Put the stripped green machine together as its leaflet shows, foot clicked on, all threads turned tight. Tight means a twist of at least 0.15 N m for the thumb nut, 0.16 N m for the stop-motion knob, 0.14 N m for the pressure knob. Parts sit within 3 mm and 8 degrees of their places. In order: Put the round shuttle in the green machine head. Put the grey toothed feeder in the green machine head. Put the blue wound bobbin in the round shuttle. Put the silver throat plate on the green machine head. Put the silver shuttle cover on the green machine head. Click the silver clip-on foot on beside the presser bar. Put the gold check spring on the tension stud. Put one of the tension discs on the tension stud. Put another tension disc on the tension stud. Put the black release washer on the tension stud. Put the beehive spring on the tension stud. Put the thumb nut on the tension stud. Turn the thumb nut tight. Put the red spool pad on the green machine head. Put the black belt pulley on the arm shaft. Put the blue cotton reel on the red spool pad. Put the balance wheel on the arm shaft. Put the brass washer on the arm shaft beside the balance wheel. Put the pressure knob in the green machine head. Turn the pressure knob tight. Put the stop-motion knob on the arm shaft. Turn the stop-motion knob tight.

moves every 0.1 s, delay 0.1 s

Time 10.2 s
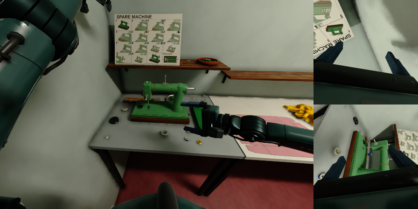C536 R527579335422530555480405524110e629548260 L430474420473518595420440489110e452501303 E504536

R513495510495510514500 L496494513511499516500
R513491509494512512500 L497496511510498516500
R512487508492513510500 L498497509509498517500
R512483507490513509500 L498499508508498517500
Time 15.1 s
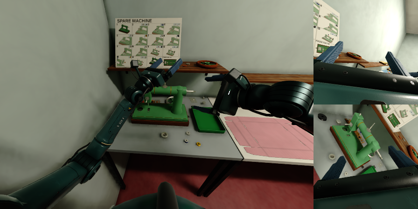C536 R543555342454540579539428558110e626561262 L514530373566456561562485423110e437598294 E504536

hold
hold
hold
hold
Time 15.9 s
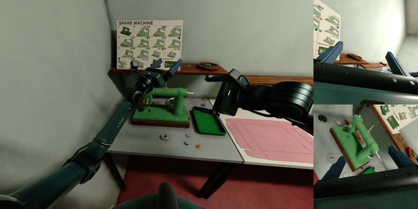C536 R543555342454540579538428558110e626562260 L514530373566456561562485423110e437599294 E504536

B547481551
B554479559
B558478563
B556479561
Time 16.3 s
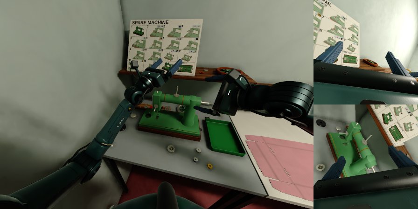C536 R542555342454540579539428558110e626562262 L514530373566456562562485423110e437599294 E504536

B552480557
B544483548
B533487537
B520492523
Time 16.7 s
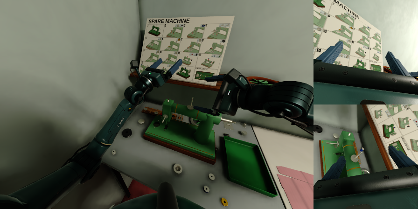C536 R542555342454540579539429559110e626562258 L514531373566457562562485423110e437599292 E504536

hold
hold
hold
hold
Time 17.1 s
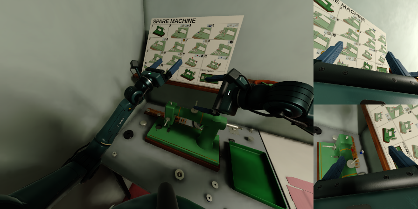C536 R542555342454540579538429558110e626562262 L514530373566456561562485423110e437599294 E504536

hold
hold
hold
L501510490498500504500
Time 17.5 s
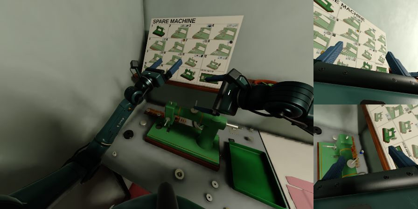C536 R542555342454540579538429558110e626562262 L514531373566456562562485423110e437599294 E504536

L503522480496500508500
L504531471495501511500
L505536466494501513500
L504540464493502515500
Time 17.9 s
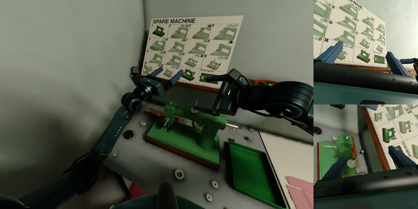C536 R542555342454540579539429558110e626562262 L515538365570466563563487423110e437604287 E504536

L504541463492503515500e484513478
L504541464493504516500
L504541464493505517500
L505540465493506517500
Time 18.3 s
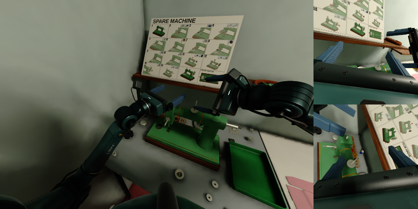C536 R543555342454540579538429558110e626562262 L517558348578492562562494422110e431610277 E504536

L506540466493506517500
L507538468493506516500
L507537469493507516460
L507537469493508517460
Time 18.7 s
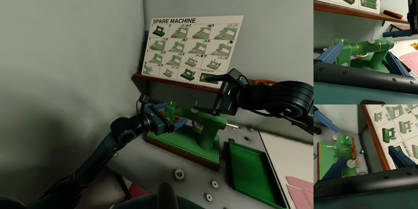C536 R543555342454540579538429558110e626562262 L519572335581515556557499418110e425611273 E504536

L507537470494508517460
L508537471494508516460
L508536472494508516466
L506534473494508516500
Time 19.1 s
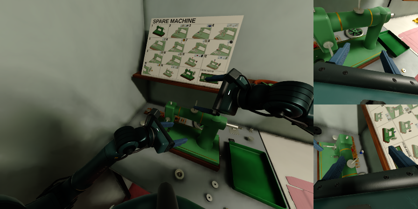C536 R542555342454540579538429558110e626562262 L522590321580542543546504411073e422611273 E504536

L505534474495509516500
L503534475495510515500
L502534477494510515500
L500533479494510515500
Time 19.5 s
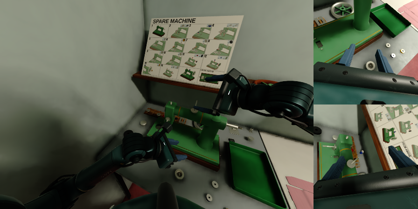C536 R542555342454540579538429558110e626562262 L524605310573562529532506406053e423610275 E504536

L499532480494511514500
L497531483495511513500
L496529487495510511500
L497525491496508508500
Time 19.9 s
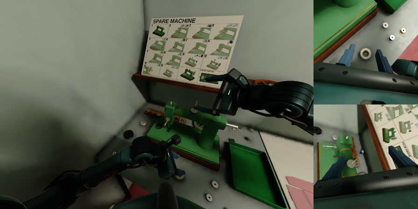C536 R542555342454540579538429558110e626562262 L524618302562577513517503401053e424609278 E504536

L499520495497506506500
L500511498
hold
hold
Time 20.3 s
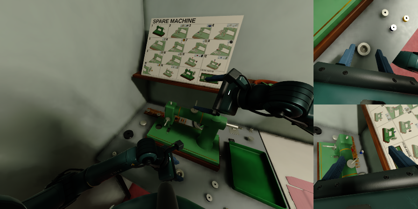C536 R542555342454540579539429558110e626562262 L523625300557582506510500400053e425608279 E504536

hold
L503507502
L506514503
L507517503
L506515502
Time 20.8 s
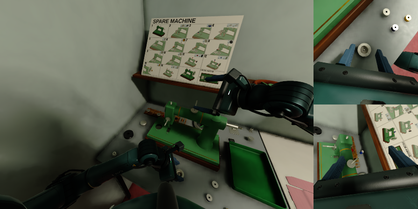C536 R542555342454540579538429558110e626562262 L524628301557582506510501400053e425609278 E504536

L505513500
L503509500
L501505500
hold
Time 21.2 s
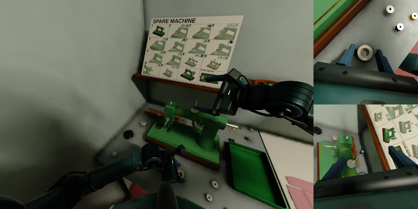C536 R542555342454540579539429558110e626562262 L526634302557582506510501400053e426610277 E504536

hold
L500500500500500500477
hold
hold
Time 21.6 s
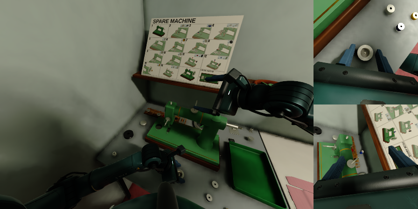C536 R542555342454540579539429558110e626562262 L526634302557582506510501400052e426610277 E504536

hold
hold
hold
L500500500500500500492
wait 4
L498488500500499501500
L498476499500497501500
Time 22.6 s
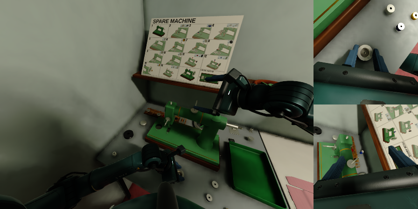C536 R542555342454540579538429558110e626562262 L526634302557582506510501400037e426610277 E504536

L503470499500492502500
L508471501499486504500
L508468506496484504500
L503466512492485503500
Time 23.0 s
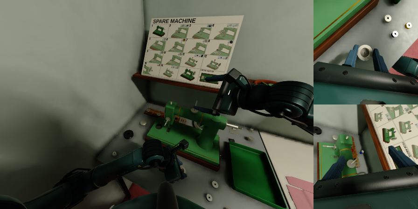C536 R543555342454540579538429558110e626562262 L527625301554583510518501402037e432609280 E504536

L493467521488489501500
L484472528486492498500e505490513
L476478533486496495500e492492508
L471486534487500494500e483493506
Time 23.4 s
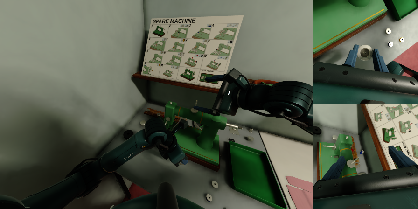C536 R542555342454540579539429558110e626562262 L526611308550586509537489408037e439605287 E504536

L468493536490503493500e479493505
L469499537492506493500e480493505
L473505539495508493500e486492507
L479509542498510493500e493489510
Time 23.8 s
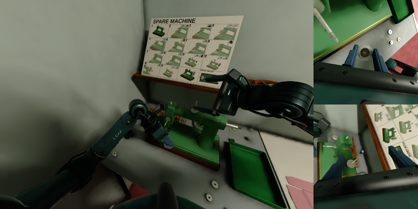C536 R542555342454540579538429558110e626562262 L512606324559581492532467411037e431602289 E504536

L486513544502513495500e501486515
L492514544506515496500
L497513539510515498500
L498509534513513500500
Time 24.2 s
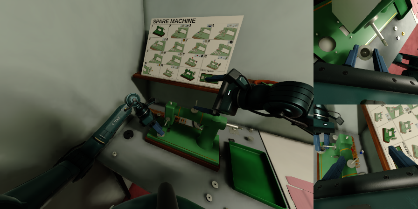C536 R543555342454540579538429558110e626562262 L505610342563576481513466407037e431596295 E504536

L497506530514512501500
L496504527514512501500
L495503522513511501500
L495503517512509501500
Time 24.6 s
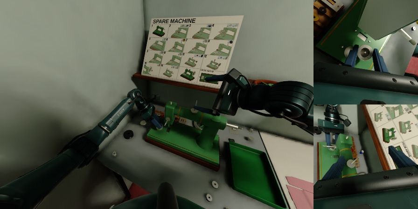C536 R542555342454540579539429558110e626562262 L504613356559579485495485401037e434589302 E504536

L496504512510507501500
L498505506507504501500
L499503503504502500500
hold
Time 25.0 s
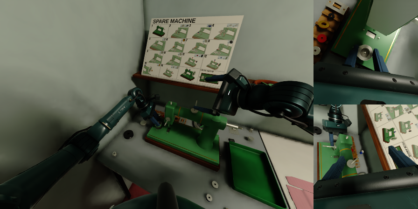C536 R542555342454540579539429558110e626562262 L502615361556582490484499401037e434587303 E504536

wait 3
L500500499
hold
L500500499
hold
hold
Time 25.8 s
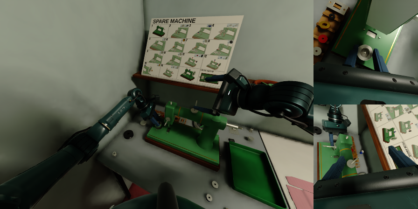C536 R542555342454540579539429558110e626562262 L502615361557582491484500401037e434587303 E504536

hold
L503504501
L505508501500499500500
L504507501
hold
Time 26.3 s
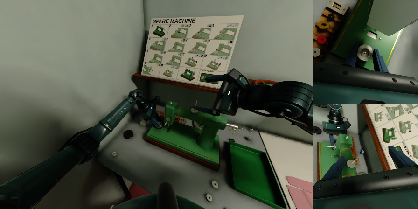C536 R542555342454540579539429558110e626562262 L503617361557582491484500401037e435587303 E504536

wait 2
L499500500
L499502500
L499504500
L499505500500500501500
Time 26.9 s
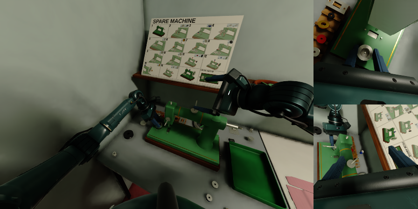C536 R542555342454540579539429558110e626562262 L503618361557582491485500401037e435588303 E504536

L500505500
L500505500
L500505500
L500505500
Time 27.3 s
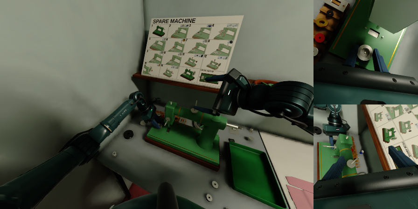C536 R542555342454540579539429558110e626562262 L503620361556582491485500401037e435588302 E504536

L500504500
L500504500
L500503500
L500502500
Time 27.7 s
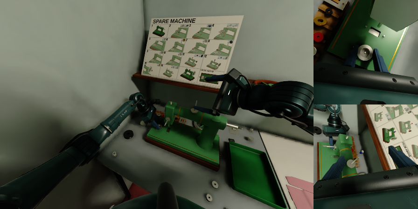C536 R542555342454540579539429558110e626562262 L503622362556582491485500401037e435588302 E504536

hold
hold
hold
L500500500500500500510
hold
